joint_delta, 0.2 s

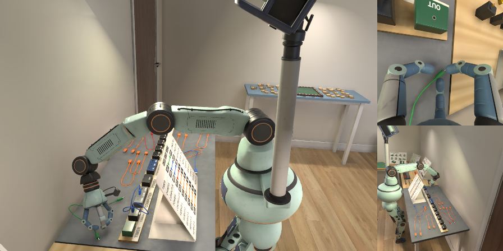R joints -11 74 51 29 70 -71, 554 232 35, -35 42 -84, 44 86 24, 26, tips 0 -21 132, 18 11 133, -19 10 133. Torso joints 313. Base. Camera 190 1021 843, 6 -91 -41, -100 -8 4

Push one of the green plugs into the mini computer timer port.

R490544415497531529499i500500499m500500500 B500500500
